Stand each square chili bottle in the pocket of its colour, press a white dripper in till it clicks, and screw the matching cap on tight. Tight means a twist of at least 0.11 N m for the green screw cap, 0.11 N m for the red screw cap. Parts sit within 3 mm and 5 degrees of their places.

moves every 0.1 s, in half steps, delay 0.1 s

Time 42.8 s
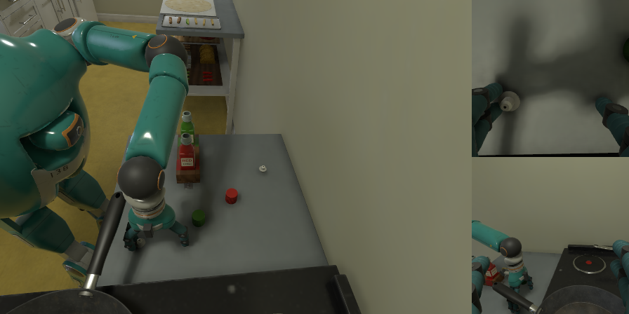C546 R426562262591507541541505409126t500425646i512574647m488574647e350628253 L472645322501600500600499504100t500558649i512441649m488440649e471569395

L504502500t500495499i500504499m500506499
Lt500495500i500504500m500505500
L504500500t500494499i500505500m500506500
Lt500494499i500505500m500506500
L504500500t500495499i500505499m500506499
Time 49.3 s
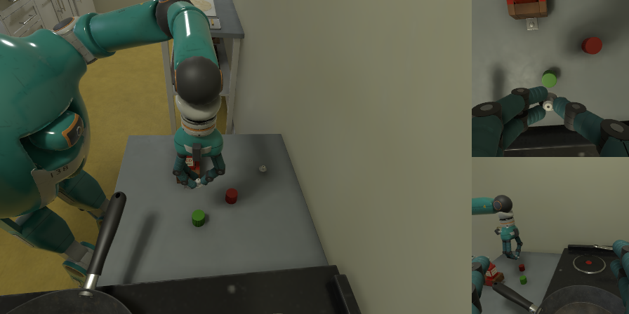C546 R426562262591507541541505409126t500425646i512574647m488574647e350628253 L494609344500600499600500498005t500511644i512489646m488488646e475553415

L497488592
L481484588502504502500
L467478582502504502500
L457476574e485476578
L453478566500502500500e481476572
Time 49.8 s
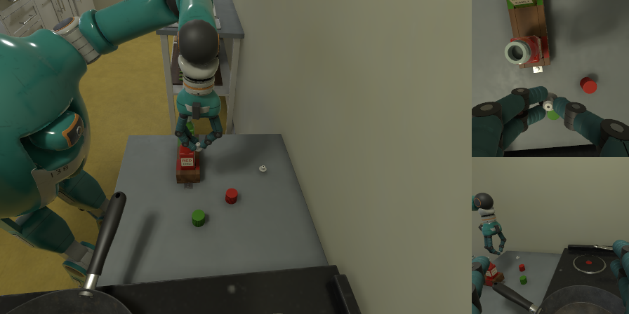C546 R426562262591507541541506409126t500425646i512574647m488574647e350628253 L490604368500600500600500494005t500511644i512489646m488488646e476550439

L462484552
L474492536502502502500
L486502520502502502500
L492506508
hold
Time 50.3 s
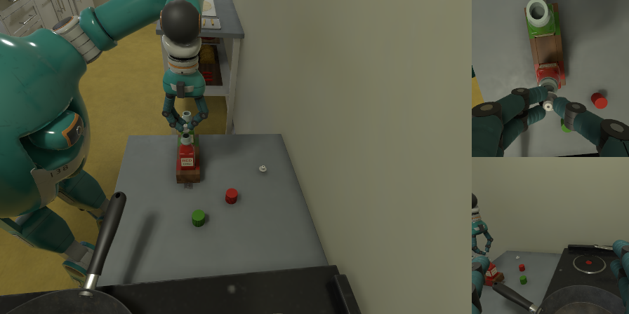C546 R426562262591507541541506409126t500425646i512574647m488574647e350628253 L482602378500600500600500493005t500511644i512489646m488488646e473546452

L500502500
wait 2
L500502500
L502504502
L502506502
L502508502
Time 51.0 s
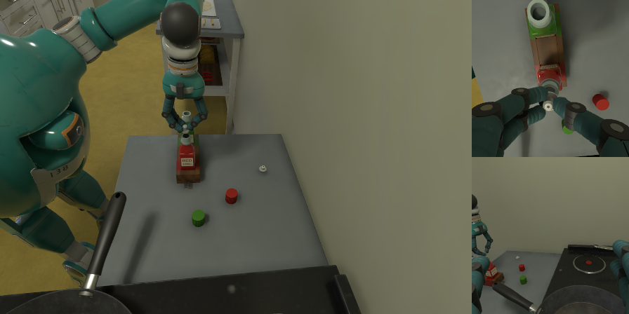C546 R426562262591507541541505409126t500425646i512574647m488574647e350628253 L482603379499600500600501493005t500511644i512489646m488488646e473547453

L500510500
L500510500
L500510500
L500510500
L500510500
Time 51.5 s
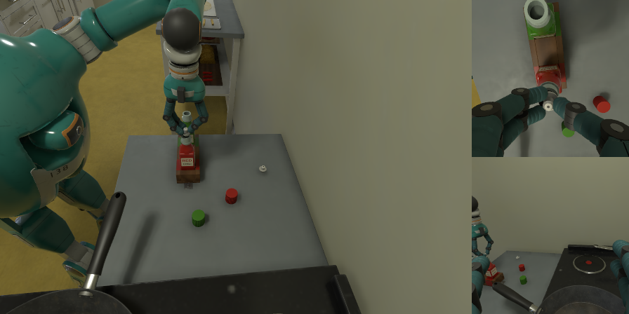C546 R426562262591507541541505409126t500425646i512574647m488574647e350628253 L482605379499600500600501493005t500511644i512489646m488488646e473548453

L500510500
L500510500
L500510500
L500510500
L500500500
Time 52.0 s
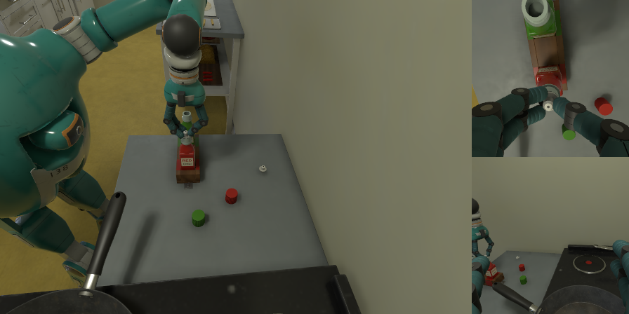C546 R426562262591507541541505409126t500425646i512574647m488574647e350628253 L482608379499600500600501493005t500511644i512489646m488488646e474549453

hold
hold
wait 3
L500506500t500491496i500508497m500508497
L500514500t500485493i500512495m500513495
L502520500i500513495
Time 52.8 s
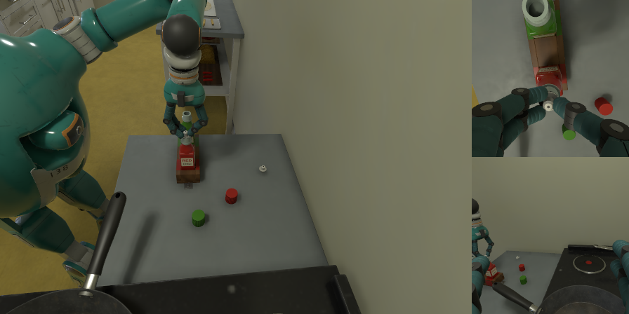C546 R426561262591507541541505409126t500425646i512574647m488574647e350628253 L482608379499600500600501493005t500511644i512489646m488488646e474549453

L502524502500500500500t500485493m500513495
L502528502i500513495
L502532502
hold
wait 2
L502532502
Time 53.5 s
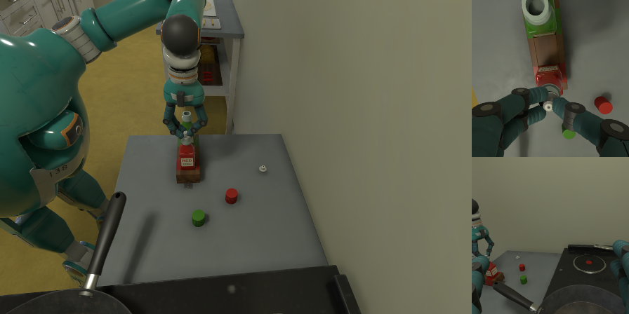C546 R425562262591507541541505409126t500425646i512574647m488574647e350628253 L482608379500600499600500493004t500510643i512490645m488488646e474549454

hold
hold
L502536502
L502538502
L502540502
L504540502
L504542502
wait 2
L502528502t500487494i500510496m500510496
L502516500t500498498i500501499m500501499
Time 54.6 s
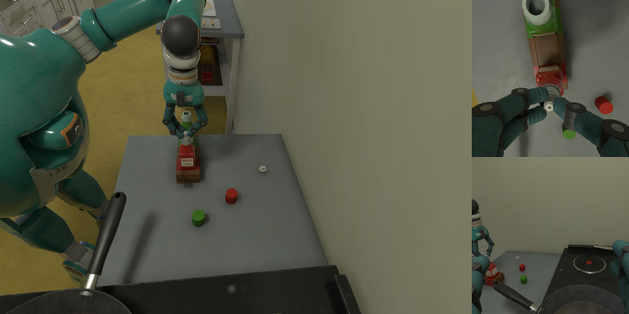C546 R425562262591507541541505409126t500425646i512574647m488574647e350628253 L482608379500600498600500492004t500511643i512490645m488489645e474549454

L500506500t500510501i500490501m500491501
L500500500t500514503i500486502m500488502
L500494500t500516503i500485502m500486502
L498492500t500507501i500488502m500490502
L500490500t500503500i500495501
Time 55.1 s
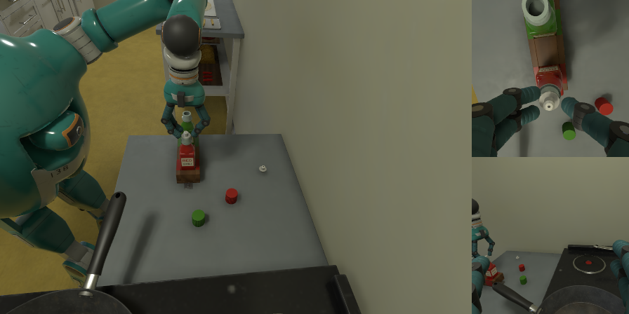C546 R426561262591507541541505409126t500425646i512574647m488574647e350627253 L482608379499600500600501493027t500523645i512479646m488479646e474549453

L500490500i500499500m500499500
L500486500i500501500
L502482500m500501500
L512476502
L526474502
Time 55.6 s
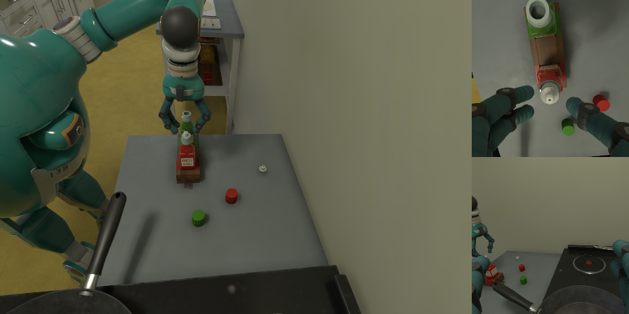C546 R426561262591507541541505409126t500425646i512574647m488574647e350627253 L482604379500600500600500493033t500525645i512475647m488475647e473548453

L548476504
L568482507500498500500
L584492511
L594500513e508510482
L598504511e508508474
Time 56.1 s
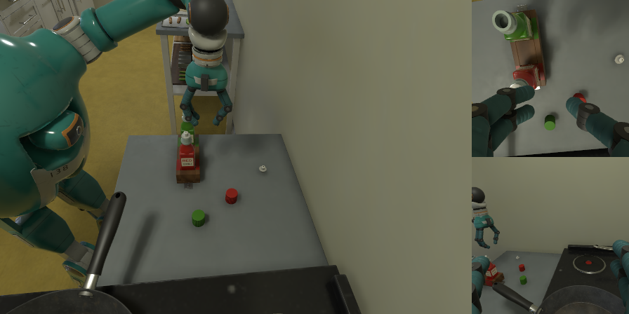C546 R426561262591507541541505409126t500425646i512574647m488574647e350627253 L497598380499600500600501494033t500526645i512475647m488476647e474548451

L596506511500498498500e512514468
L588520511
L580538509500498498500
L568556507
L556572506500498498500
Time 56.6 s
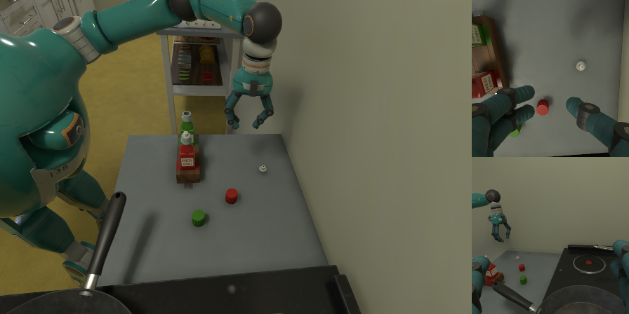C546 R426562262591507541541505409126t500425646i512574647m488574647e350627253 L522602383499600500600501495033t500526645i512475647m488476647e477553443

L550584506
L548586506
L542578504
L534566502500498498500
L524548502
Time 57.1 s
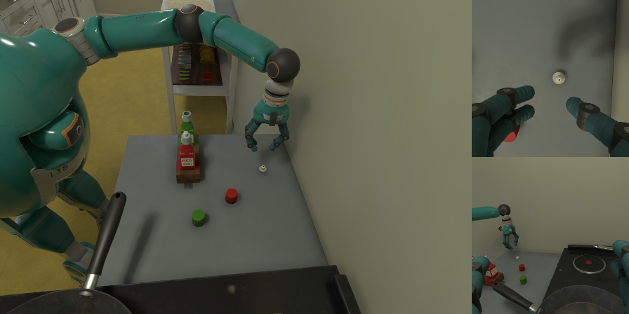C546 R426562262591507541541505409126t500425646i512574647m488574647e350627253 L536623385500600500600500496033t500526645i512475647m488476647e481566437

L514530502
L508514502
hold
hold
hold
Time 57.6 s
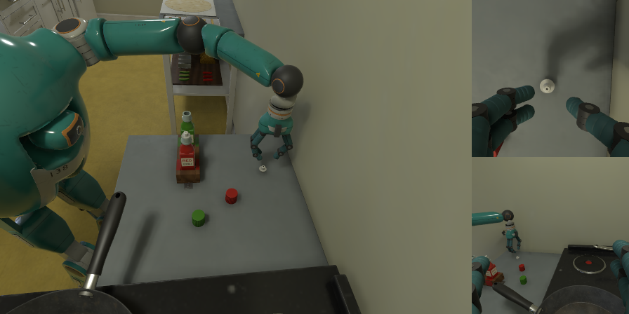C546 R426561262591507541541505409126t500425646i512574647m488574647e350627253 L540631386501600500600499496033t500526645i512475647m488476647e482570434

L498510498t500498500i500502500m500502500
L498520498t500494499i500504499m500504499
L496534498t500498500i500502500m500502500
L496544498500498502500t500495499i500504499m500504499
L496546498t500501500i500500501m500500501
